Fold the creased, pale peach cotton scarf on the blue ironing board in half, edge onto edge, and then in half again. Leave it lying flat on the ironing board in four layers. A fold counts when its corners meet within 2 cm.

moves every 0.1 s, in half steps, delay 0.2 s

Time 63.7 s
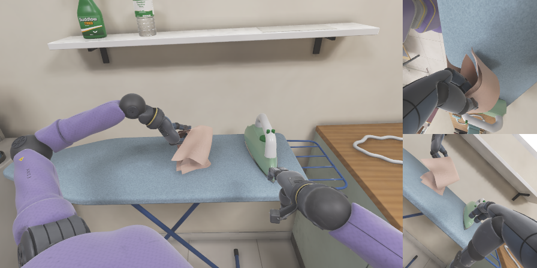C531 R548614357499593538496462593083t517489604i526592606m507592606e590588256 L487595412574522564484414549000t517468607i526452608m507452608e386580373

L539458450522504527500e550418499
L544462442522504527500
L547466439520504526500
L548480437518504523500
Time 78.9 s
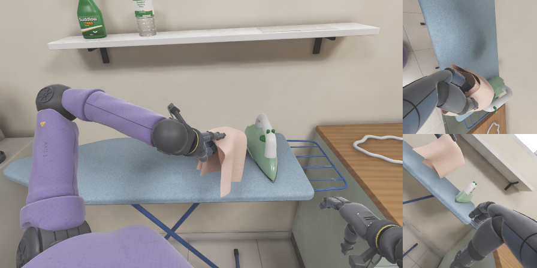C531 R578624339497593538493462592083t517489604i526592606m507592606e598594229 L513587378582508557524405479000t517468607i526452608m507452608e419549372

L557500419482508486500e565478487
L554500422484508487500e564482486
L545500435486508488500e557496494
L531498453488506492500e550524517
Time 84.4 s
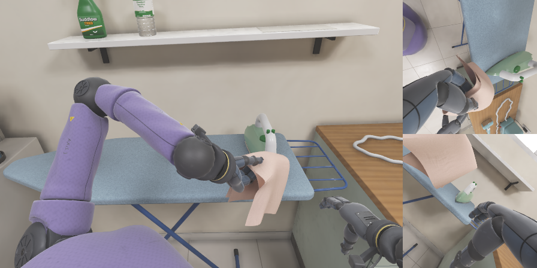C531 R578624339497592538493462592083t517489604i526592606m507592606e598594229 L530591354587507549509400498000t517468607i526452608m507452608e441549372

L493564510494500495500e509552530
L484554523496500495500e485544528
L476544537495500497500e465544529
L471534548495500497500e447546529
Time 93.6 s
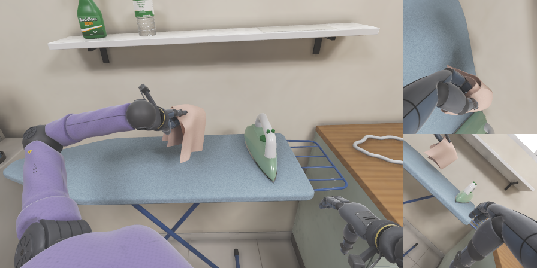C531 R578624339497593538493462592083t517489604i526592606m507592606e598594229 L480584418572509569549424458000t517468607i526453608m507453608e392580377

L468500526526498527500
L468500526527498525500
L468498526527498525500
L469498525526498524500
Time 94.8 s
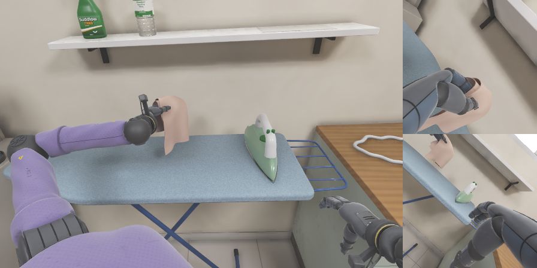C531 R578624339497593538493462592083t517489604i526592606m507592606e598594229 L466584432566506574573473437000t517468607i526453608m507452608e383583372

L493498501e502484496
L496498498
hold
hold
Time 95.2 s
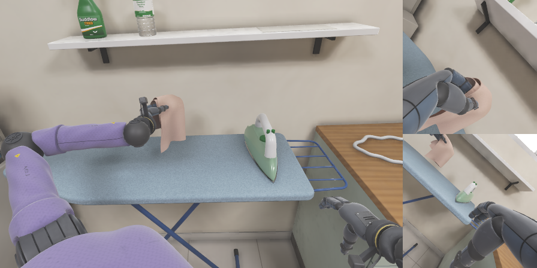C531 R578624339497593538493462592083t517489604i526592606m507592606e598594229 L465584432566506575574476437000t517468607i526453608m507452608e383580371

hold
hold
hold
hold
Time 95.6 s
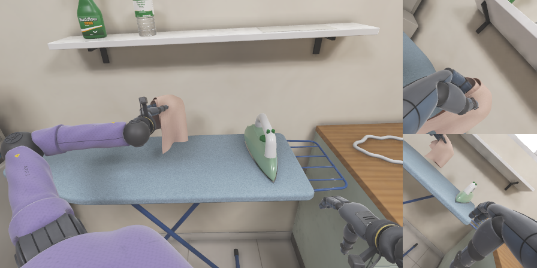C531 R578624339497593538493462592083t517489604i526592606m507592606e598594229 L465585432566506575574476437000t517468607i526453608m507452608e383581371

hold
hold
hold
hold
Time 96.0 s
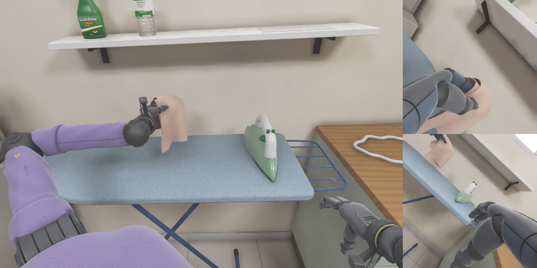C531 R578624339497593538493462592083t517489604i526592606m507592606e598594229 L465585432566506575574476437000t517468607i526453608m507452608e383581371

L495496497
hold
L497498496
hold
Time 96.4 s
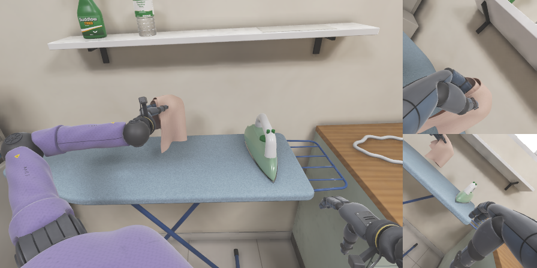C531 R578624339497593538493462592083t517489604i526592606m507592606e598594229 L465585433566506575574476437000t517468607i526453608m507452608e382581371

hold
hold
hold
hold
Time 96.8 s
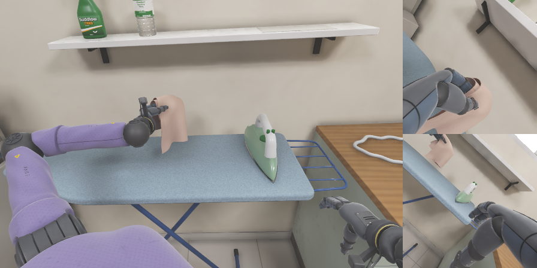C531 R578624339497593538493462592083t517489604i526592606m507592606e598594229 L465585432566506575574476437000t517468607i526453608m507452608e382581371

hold
hold
hold
hold
hold
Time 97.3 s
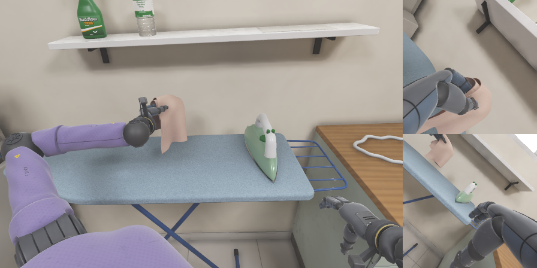C531 R578624339497593538493462592083t517489604i526592606m507592606e598594229 L465585432566506575574476437000t517468607i526453608m507452608e382581371

hold
L497502496510502512500e504484497
L500510496520502522500e506470497
L501512494523502525500e509460496
L501512494523502525500e518452496
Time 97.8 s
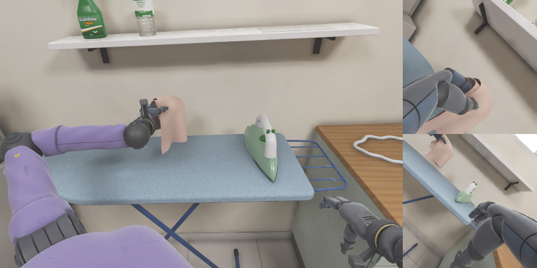C531 R578624339497593538493462592083t517489604i526592606m507592606e598594229 L465586432566506575575486435000t517468607i526453608m507452608e383579370

L500512496525502526500e524448497
L500512496523502525500e528450499
L500508496519502521500e530460502
L500504496512500515500e523470503
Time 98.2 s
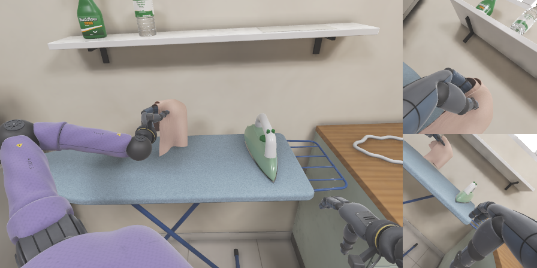C531 R578624339497593538493462592083t517489604i526592606m507592606e598594229 L465590432566506575574512434000t517468607i526452608m507452608e386568369

L499502497507500508500
hold
hold
hold
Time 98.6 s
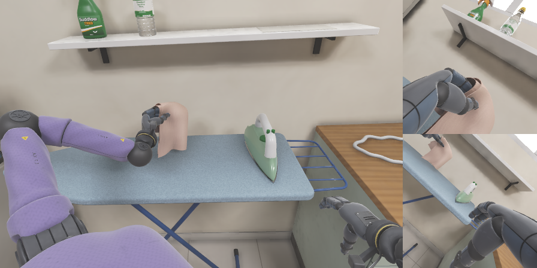C531 R578624339497593538493462592083t517489604i526592606m507592606e598594229 L466591432566506575572521434000t517468607i526452608m507452608e389565369

hold
hold
hold
hold
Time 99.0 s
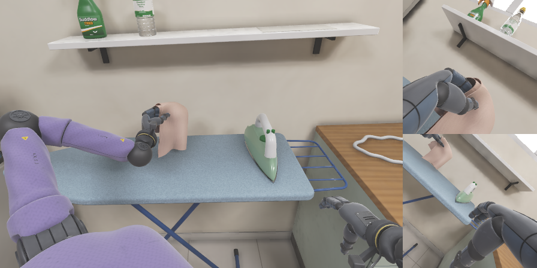C531 R578624339497593538493462592083t517489604i526592606m507592606e598594229 L466591432566506575573521434000t517468607i526452608m507452608e389565369

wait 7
L496502498e510492503
L500508496e520486506
L527520474e550480521
R499498497 L558532449e592470536
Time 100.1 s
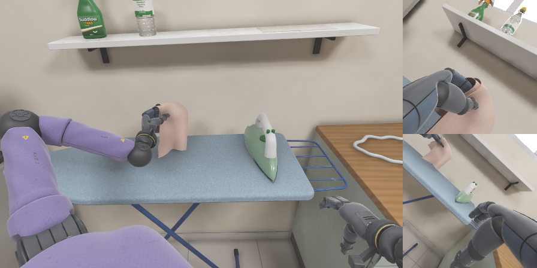C531 R578624339497593538493462592083t517489604i526592606m507592606e598594229 L466593431566506575573521435000t517468607i526452608m507452608e390563369

L573540437e618476543
L572540434
L553534449500502500500
L535524466
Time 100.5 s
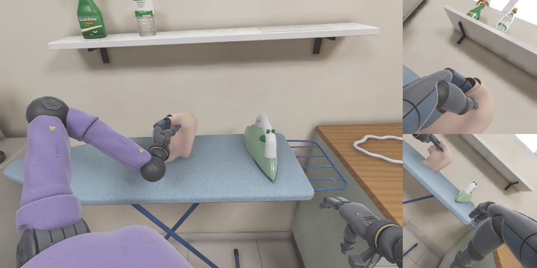C531 R578624339497593538493462592083t517489604i526592606m507592606e598594229 L479600420565506575573521435000t517468607i526453608m507452608e411559377

L515510483
L505502494
hold
hold
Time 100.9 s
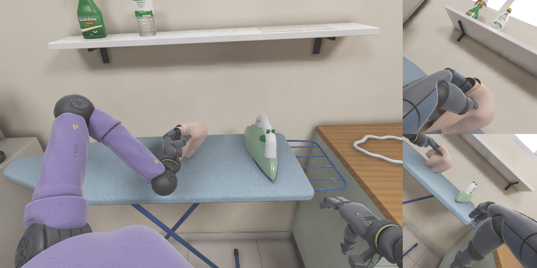C531 R578624339497593538493462592083t517489604i526592606m507592606e598594229 L484604416566506575572521434000t517468607i526453608m507452608e419560379

hold
hold
hold
L498494499
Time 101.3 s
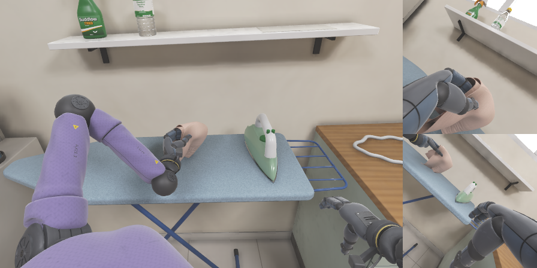C531 R578624339497593538493462592083t517489604i526592606m507592606e598594229 L484604416566506575572521434000t517468607i526453608m507452608e419560379

hold
L498496499
hold
hold
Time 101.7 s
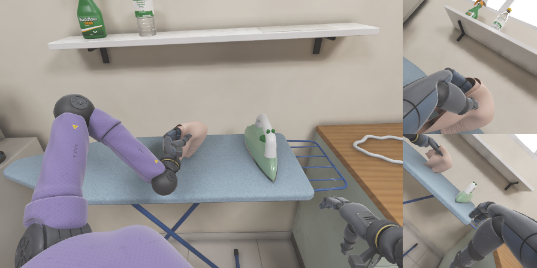C531 R578624339497593538493462592083t517489604i526592606m507592606e598594229 L484604416566506575572521434000t517468607i526453608m507452608e419560379

hold
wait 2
L497496496495500488500
L497494494490502475500
L497494494487502469500
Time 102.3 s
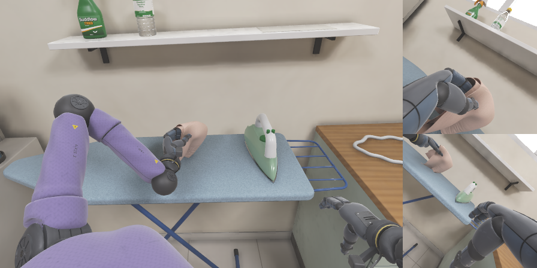C531 R578624339497593538493462592083t517489604i526592606m507592606e598594229 L484604416566506575573518434000t517468607i526453608m507452608e419560379

L497494494487502469500
L497494492487504469500
L499494493487504469500
L498494495486502470500e481522506
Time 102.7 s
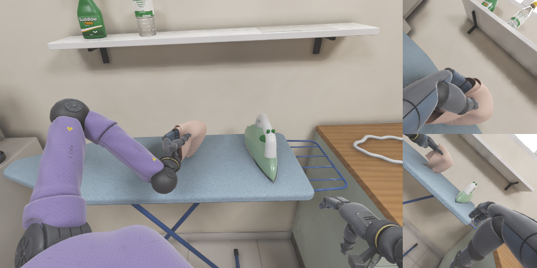C531 R578624339497593538493462592083t517489604i526592606m507592606e598594229 L483603415568497573573494432000t517468607i526453608m507452608e414564380

L497494494488502471500
L497492494489502469500
L499494493487504469500
L499494493486504470500
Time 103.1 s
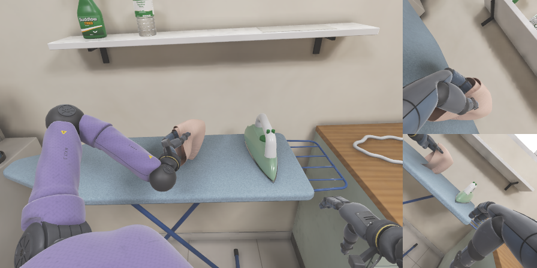C531 R578624339497593538493462592083t517489604i526592606m507592606e598594229 L483601414567488573567468433000t517468607i526453608m507453608e409568381

L497494492488502471500
L499494493490502475500
L498496495493502483500
L497496496497500492500
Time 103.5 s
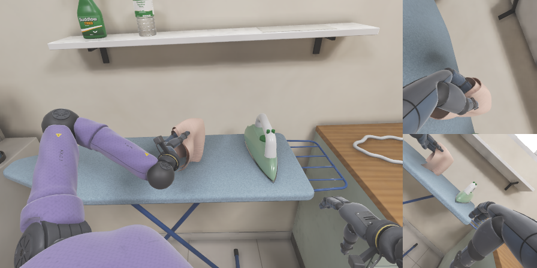C531 R578624339497593538493462592083t517489604i526592606m507592606e598594229 L483601413565482573559451435000t517468607i526453608m507453608e406570381

L499496497499500497500
hold
hold
hold
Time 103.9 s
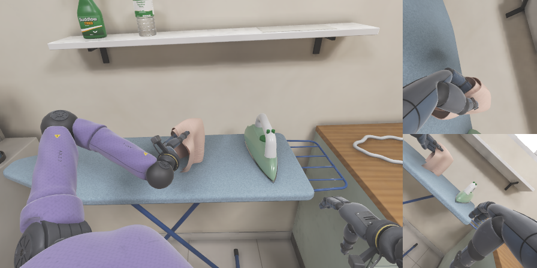C531 R578624339497593538493462592083t517489604i526592606m507592606e598594229 L483601412565481574557448436000t517468607i526453608m507453608e406571381

L498496499
hold
hold
hold
L487468507508498511500
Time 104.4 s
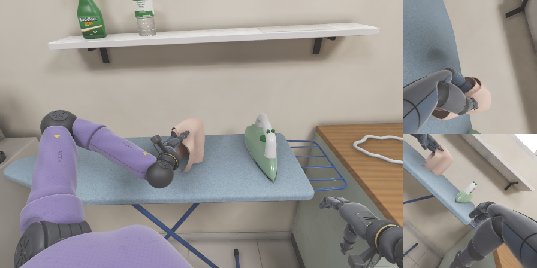C531 R578624339497593538493462592083t517489604i526592606m507592606e598594229 L483600413565480574557448436000t517468607i526453608m507453608e405571381

L472444519514494521500e460500486
L457448532516492522500
L448472540515494519500
L440484546513494518500
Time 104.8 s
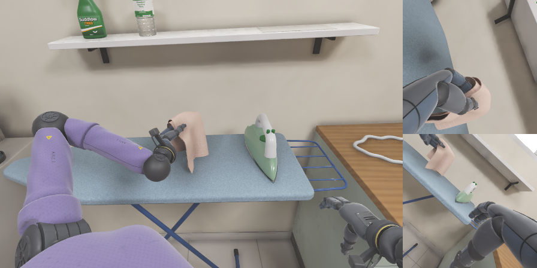C531 R578624339497593538493462592083t517489604i526592606m507592606e598594229 L477592418565482574565462434000t517468607i526453608m507453608e398572378

L437492548514492516500
L437494548514492516500
L440496546514494516500
L452496536511496513500e471620478
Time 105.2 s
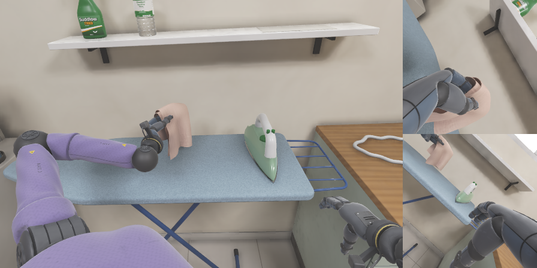C531 R578624339497593538493462592083t517489604i526592606m507592606e598594229 L464591429564482575572478434000t517468607i526453608m507453608e384588373

L464498526508496511500e484568483
L469496520507496508500e487516486
L470496518505498507500e486492488
L470494518507498508500e485480490
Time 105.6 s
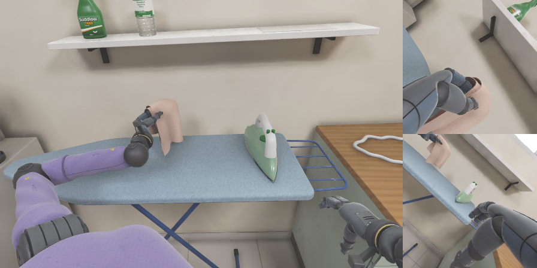C531 R578624339497593538493462592083t517489604i526592606m507592606e598594229 L456591435563482576575487435000t517468607i526453608m507453608e378606369

L471496521507498508500e487482491
L481494515506498505500
L491496504
hold
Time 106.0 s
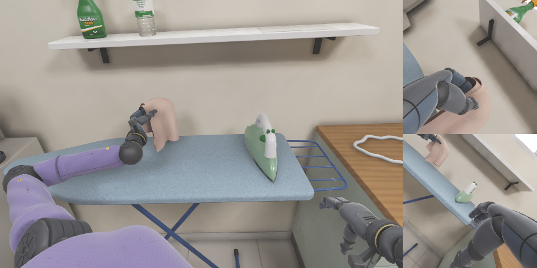C531 R578624339497593538493462592083t517489604i526592606m507592606e598594229 L452590439563482576576494435000t517468607i526453608m507453608e375604366

hold
hold
L500496496
hold
